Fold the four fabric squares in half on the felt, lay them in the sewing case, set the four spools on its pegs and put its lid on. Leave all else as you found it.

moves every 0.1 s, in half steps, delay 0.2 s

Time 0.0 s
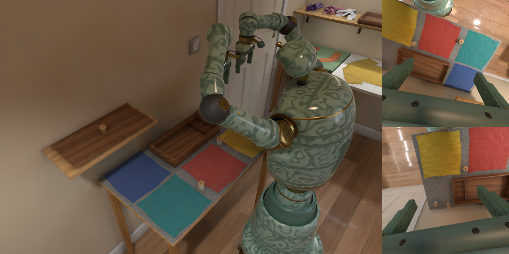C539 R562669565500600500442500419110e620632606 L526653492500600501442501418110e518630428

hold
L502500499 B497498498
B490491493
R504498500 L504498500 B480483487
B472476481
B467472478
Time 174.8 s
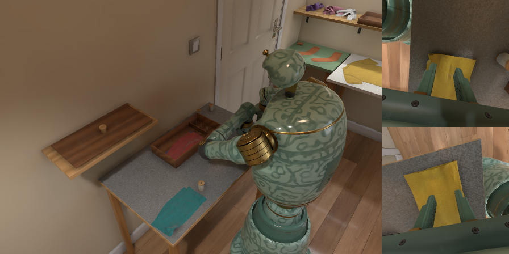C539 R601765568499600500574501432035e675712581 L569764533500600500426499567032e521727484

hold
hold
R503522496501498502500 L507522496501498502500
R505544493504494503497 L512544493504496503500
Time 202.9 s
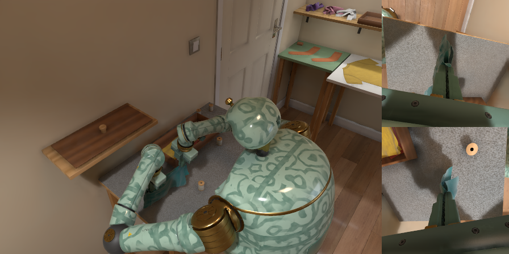C539 R487736468485598514573521435002e550704505 L456735437485598514427479565002e443707367

B510459499
B512450499
B514443500
B515439500
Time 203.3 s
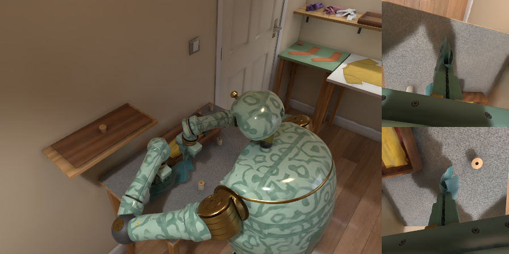C539 R494736482485598514573521435002e558704520 L463735450485598514427479566002e451707382

B516436499
B516435499
B516436499
B515439499
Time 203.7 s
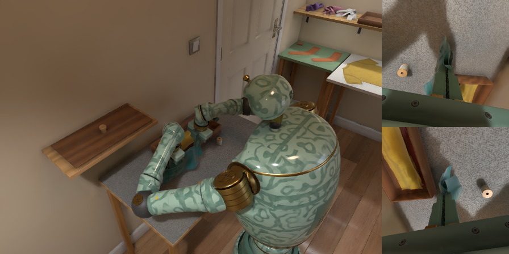C539 R507736506485598514573521435002e571704545 L476735475485598514428479566002e464707407

B514445499
B512452500
B510461500
B507470500
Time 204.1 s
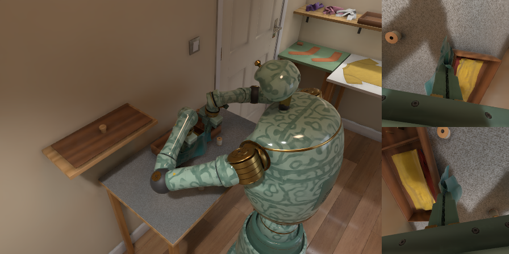C539 R520736530485598514573521434002e583704567 L488735499485598514428479566002e475707429

B504481500
hold
hold
hold
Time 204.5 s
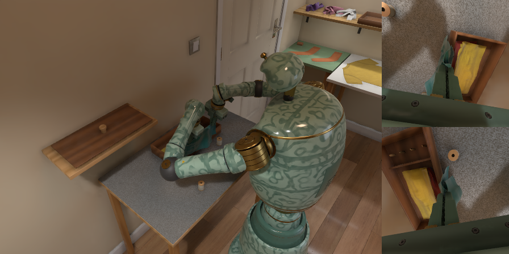C539 R526736540485598514573521434002e587704575 L494735509485598514428479566002e480707437

hold
hold
hold
hold
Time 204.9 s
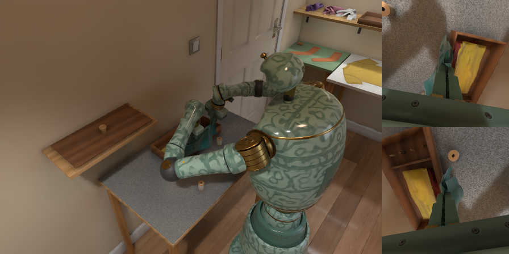C539 R525736539485598514573521434002e587704575 L494735508485598514428479566002e480707437

hold
hold
hold
hold
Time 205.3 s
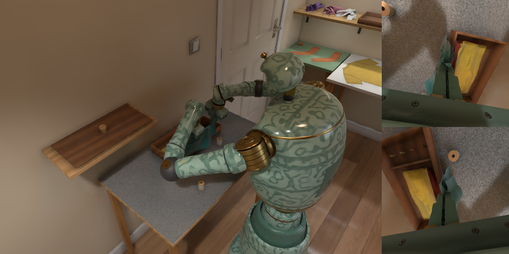C539 R525736539485598514573521434002e587704575 L494735508485598514428479566002e480707437

hold
hold
hold
R490498524506500506500 L489498522506500506500
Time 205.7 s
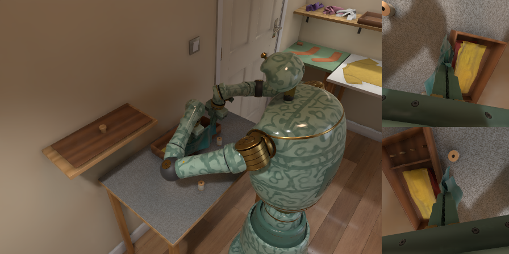C539 R525736539485598514573521434002e587704575 L494735508485598514428479566002e480707437

R480496546511500512500 L480496546511500512500
R474496556512500514500 L475496555512498514500
R471496555512500514500e510528492 L472496552512498514500
R468496550512500514500e507532487 L468496550512500514500
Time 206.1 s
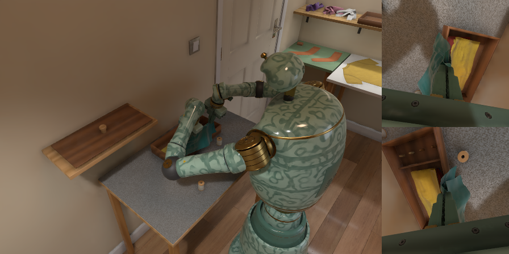C539 R521735547479596519571529436002e589706575 L490734516479596519429471564002e482710441

R467496548511500512500e502526487 L467498548511500512500e524532528
R466496546510500510500e498520488 L465498544510500510500e523528526
R462498544509500509500 L462498544509500509500
R460500538509500509500 L460500540508500510500
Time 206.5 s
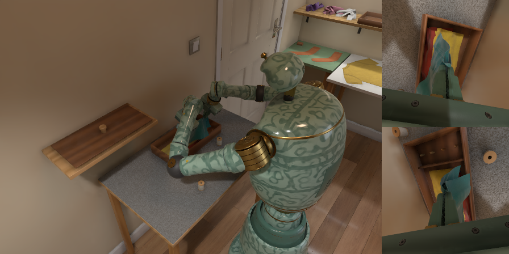C539 R514735557471592526568539438002e590712573 L483734526471592526432461562002e486715447

R457500538507500508500 L459502537507500508500
R457504538507500508500 L457506538507500508500
R454508537507500508500 L455510539506500506500
R453512535506500506500 L453514535506500506500
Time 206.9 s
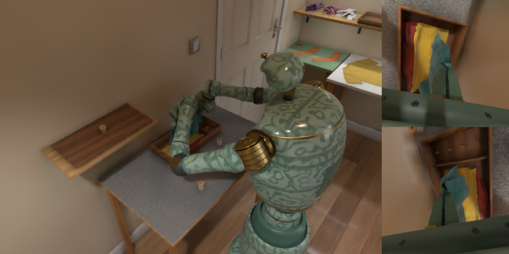C539 R505736566467589531566545440002e587713570 L474734534466589530434455560002e489717452

R452512533504498507500 L452516533506500506500
R450516530 L451518532
R451516527502500504500 L452518529504500503500
R468510517504500503500 L468512517
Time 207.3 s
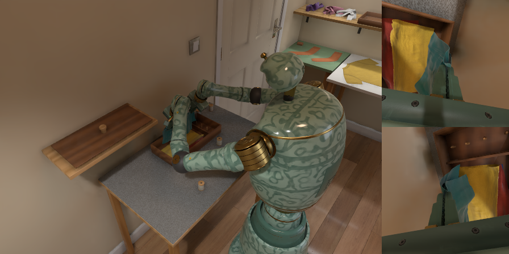C539 R495739573464587532565549442002e583711567 L463738541464587532435451559002e490716456

hold
hold
hold
hold
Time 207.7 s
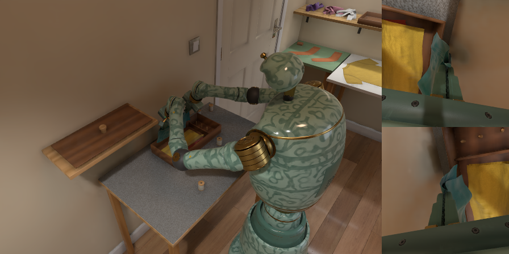C539 R491741575463587534565550442002e581710566 L459739544463587534436450558002e490715457

hold
hold
hold
hold
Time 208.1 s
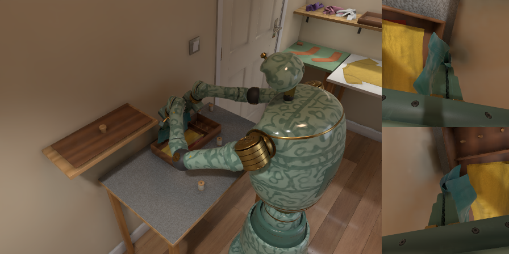C539 R491741575463587534565550442002e581710566 L459740544463587534436450558002e490715457

hold
hold
hold
hold
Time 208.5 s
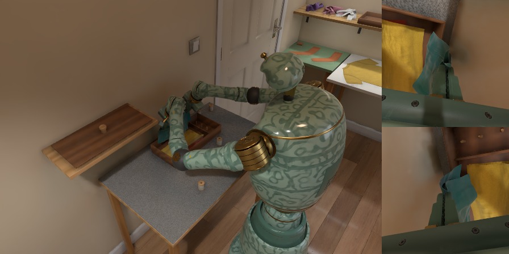C539 R491741575463587534565550442002e581710566 L459740544463587534436450558002e490715457

hold
R500500500 L500500500
R499512498 L499512498
R498526496499500498500 L500526496
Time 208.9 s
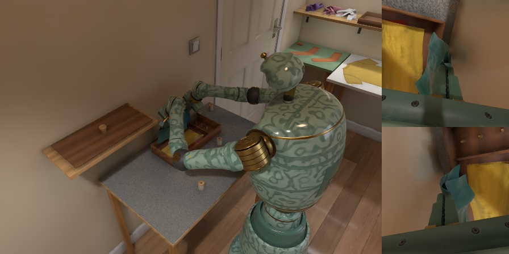C539 R491741575463587534565550442002e581709566 L459740544463587534436450558002e490715457

R500534496 L499534494499498498500
R502532495497500499500 L500532496498500496500
R506532494497500499500 L506532494496500497500
R510532492498500496500 L511530491496500497500
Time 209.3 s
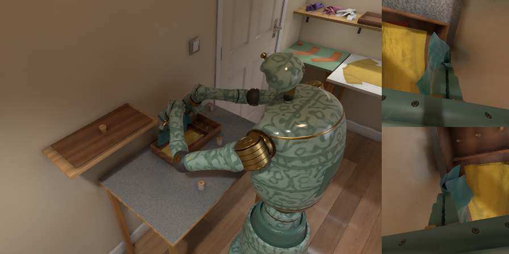C539 R490747574464587533565549442002e581712565 L459746543464587533435451558002e491717456

R516532487497500495500 L516532487496500497500
R520530482495500496500 L519532480496500497500
R522532478495500496500 L524530478497500495500
R526532477495500496500 L526530477497500495500
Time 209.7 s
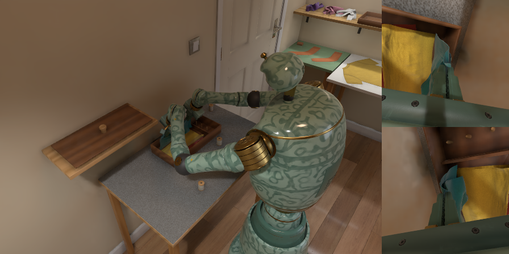C539 R493754572466589530566545441002e583715564 L462753541466589531434454559002e492721454

R526528477495500496500 L525528475495500496500
R526526477495500496500 L525528475493500495500
R524524478496500493500 L524524478494500494500
R525524479496500493500 L524522478494500494500
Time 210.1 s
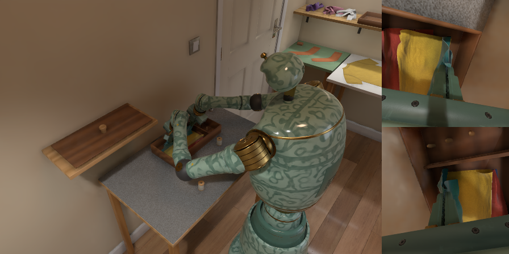C539 R498761567469591527568541439002e586720564 L467760536469591528432459561002e493724450

R524522478494500494500 L524520478494500494500
R524522478493502492500 L524520478494500494500
R525520479493500492500 L524518478494500494500
R524518478493500492500 L524518478492500493500
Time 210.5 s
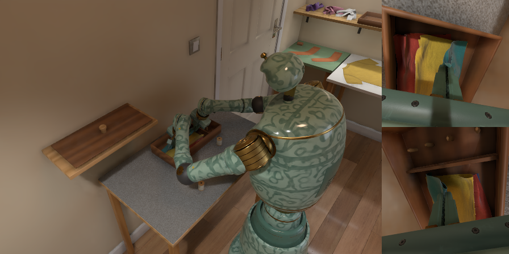C539 R504766563474593524569536437002e588723563 L472765531474593524431464562002e494727447

R526516477493500492500 L526516477492500493500
R524514478493500492500 L524514478493500492500
R516508487495500496500 L515508485
hold
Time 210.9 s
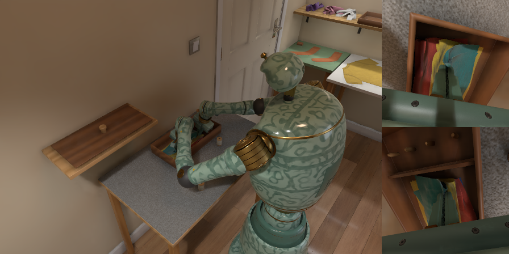C539 R509769558479596519571529436002e591725562 L478768526479596519429471564002e495729444

hold
hold
R490486508504500503500 L490486508502500504500
R482474517506500506500 L482474517503500505500
R478468522506500506500 L475470521506500506500
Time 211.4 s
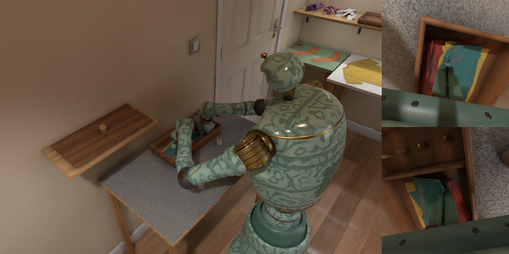C539 R509770557479596519571528436002e590725562 L478769526479596519429472564002e495728444

R476470522506500506500 L473470522507500508500
R475470521507500508500 L472472520507500508500
R475472521507500508500 L472472520507500508500
R474472523508500507500 L472472520507500508500
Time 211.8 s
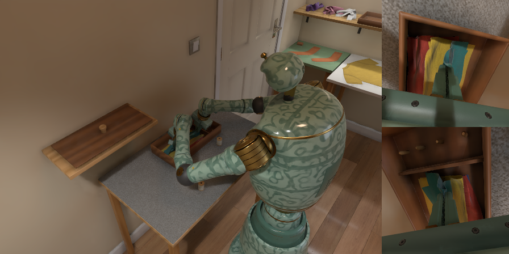C539 R504763562475594523570534437002e588722563 L473762530475594523430466563002e493725447

R471472523507500508500 L470474521507500508500
R469474522507500508500 L468474520507500508500
R468474520507500508500 L467476518507500508500
R468476520508500507500 L465476519507500508500
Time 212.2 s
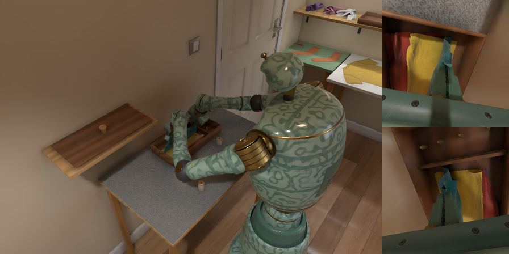C539 R498758567470591527568540439002e584718563 L466757535470591527432459561002e492723450

R469476519507500508500 L468478520507500508500
R479484512 L482486512
hold
hold
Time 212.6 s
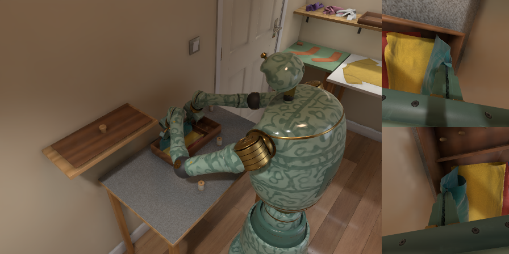C539 R491753571466589531566546441002e581714562 L459752539465588531434453559002e491720452

hold
hold
hold
hold
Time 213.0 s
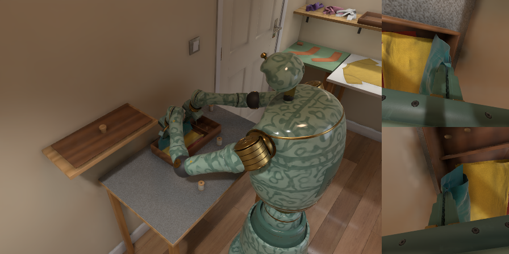C539 R490753571465588531566547441002e581714562 L459752539465588531435453559002e491720452

hold
hold
hold
hold
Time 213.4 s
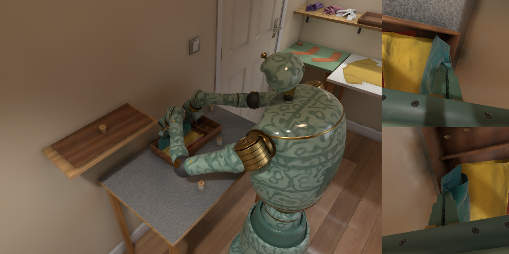C539 R490753571465589531566547441002e581714562 L459752539465588531434453559002e491720452

hold
hold
hold
R491502505503500501500 L499504503
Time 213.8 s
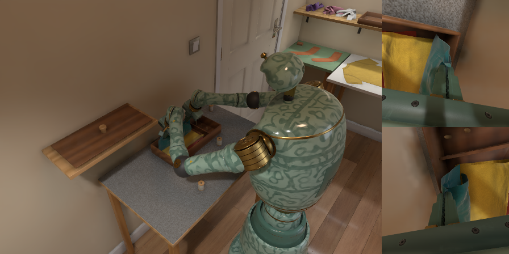C539 R490753571465589531566547441002e581714562 L459752539465588531434453559002e491720452

R483504511504500503500 L497508504
R485508510 L498510501
R491510505 L502512499
R499512498500500500500 L504514495500500500500
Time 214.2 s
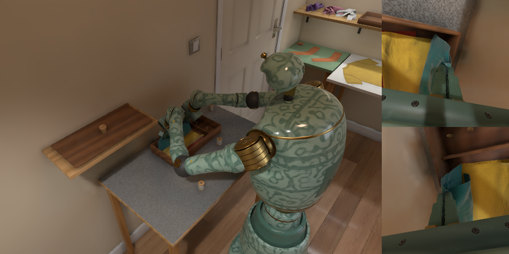C539 R489754572465588532566548441002e579714562 L459753539465588531434453559002e491720453

R507516492497500499500 L509516491498500496500
R516522484495500496500 L516520487497500495500
R523524480493500492500 L520522482494500494500
R526526477492500490500 L522524478494500494500
